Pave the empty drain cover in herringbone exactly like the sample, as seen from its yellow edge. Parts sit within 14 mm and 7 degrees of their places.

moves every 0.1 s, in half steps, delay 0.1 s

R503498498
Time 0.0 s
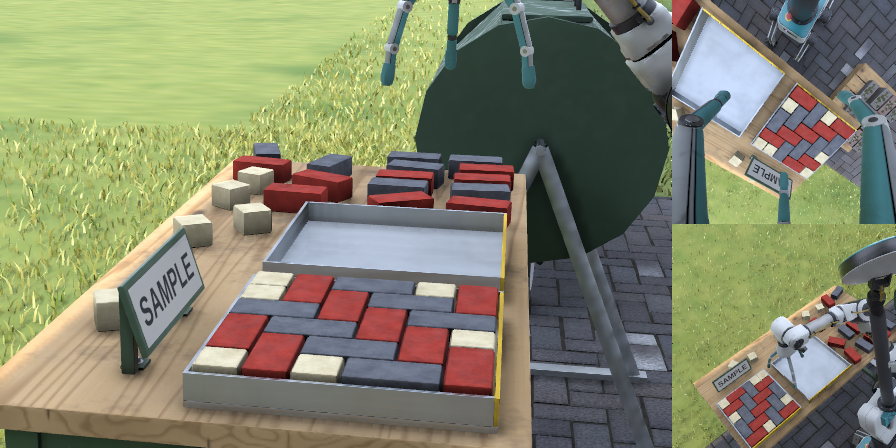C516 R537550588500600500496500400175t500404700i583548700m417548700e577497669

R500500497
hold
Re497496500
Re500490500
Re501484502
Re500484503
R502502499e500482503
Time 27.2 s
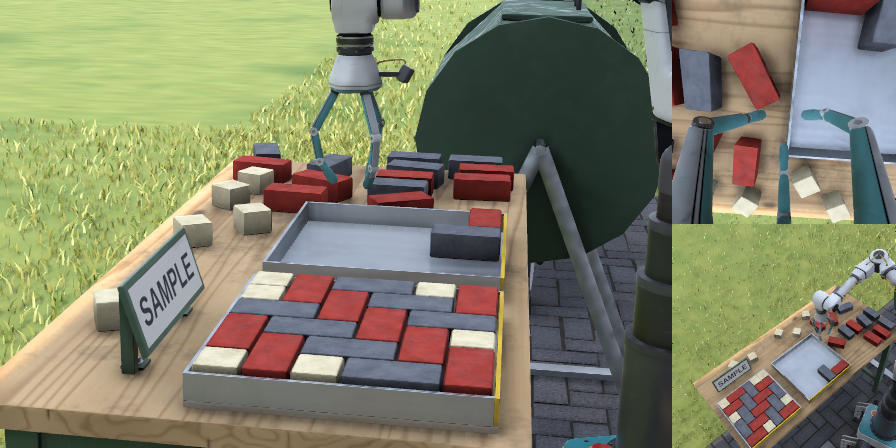C516 R506609696503600499441501419064t500461699i533519699m467519699e544510775

R414504603501524502500
R413506606501524504500
R412504604501524504500
R414504603501524504500e512506519
R414502603501524504500
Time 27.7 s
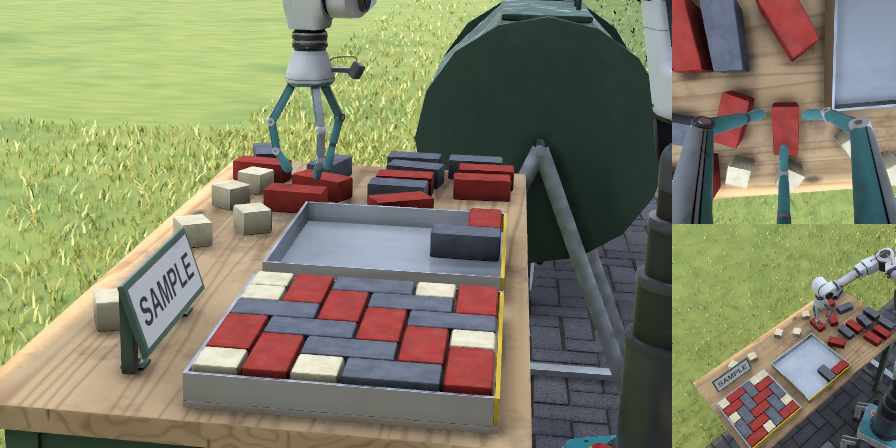C516 R487610719502600499428501431065t500461700i534519699m466520699e549513783

R414502603503522503500
R417502600503522501500
R425504592503522501500
R438504576501522502500
R452502558501518504500
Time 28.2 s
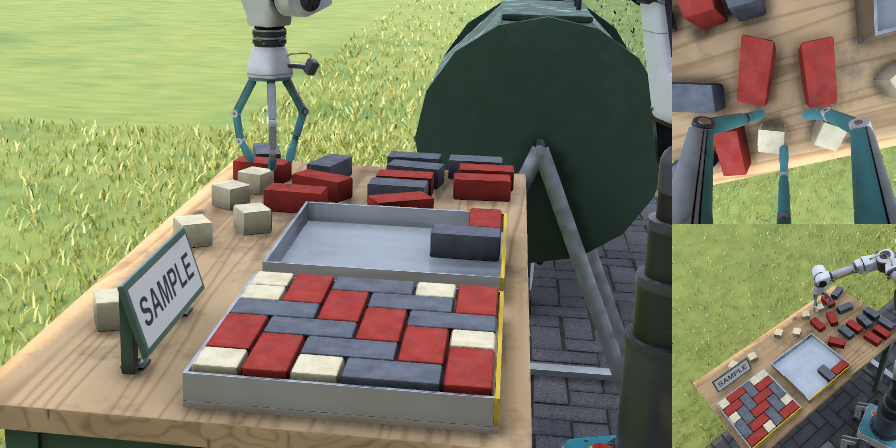C516 R470612740501600499417501444065t500461700i534519699m466520699e548515782

R472500537501514504500e494502491
R485500521e494498491
Re495498493
hold
hold
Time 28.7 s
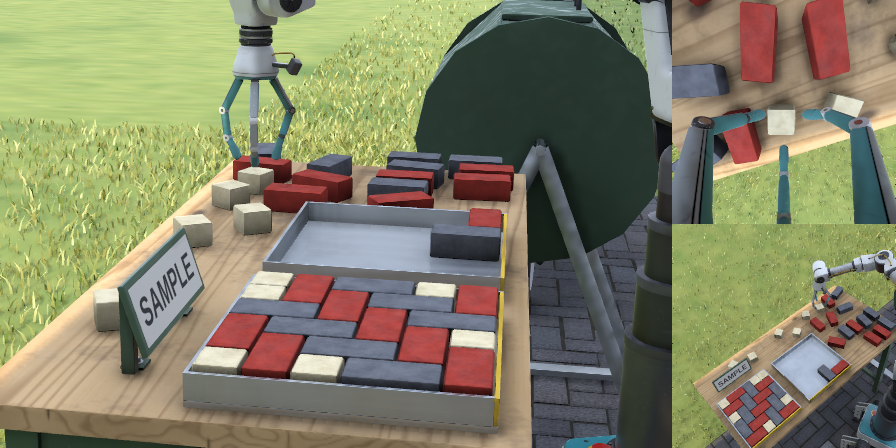C516 R465612745500600500414500449065t500461700i534519699m466520699e547515781

hold
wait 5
R503506503500502500500
R505514507
R506528509
R505532507
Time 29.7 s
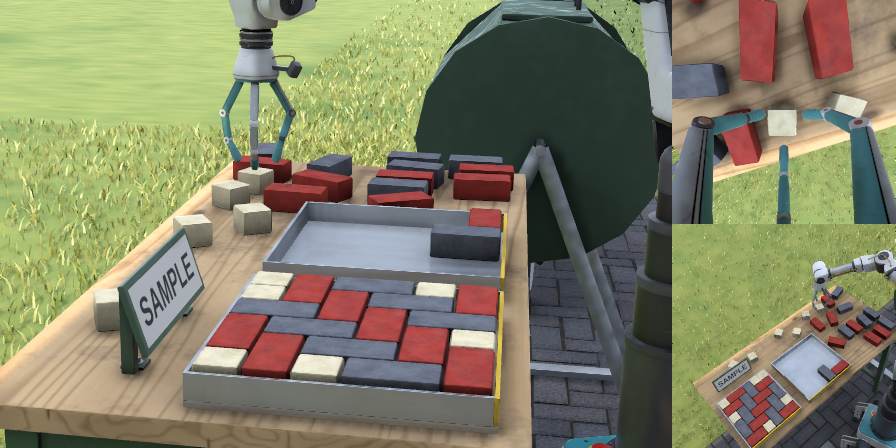C516 R465615746500600500414500449065t500461700i534519699m466520699e547516782

R503532503
R502524499t500503500i498499500m502499500
R501514497t500509500i493496500m507496500
R504506499t500512500i490494500m510494500
Rt500501500i499499500m501500500
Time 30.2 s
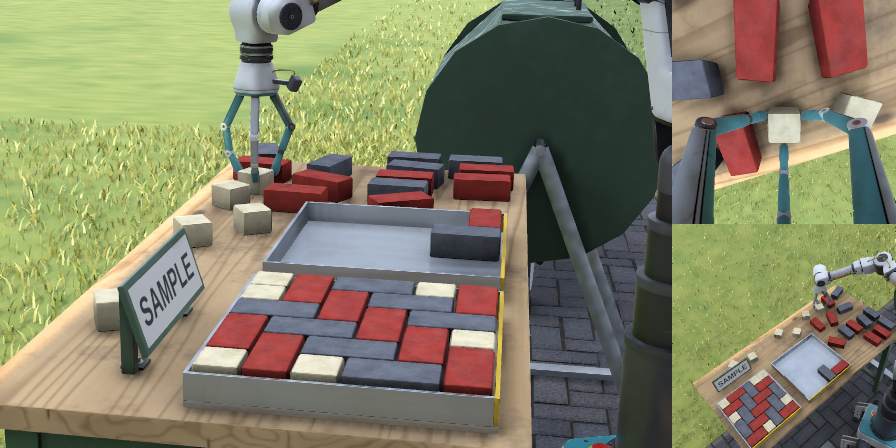C516 R465620746500600500414500449055t500467700i530518700m472516699e547519781

R504500499t500509497i488491496m509495497
Rt500518494i476483491m522487492
Rt500525492i468478488m531482489
Ri470478489m529484490
Rm528485491
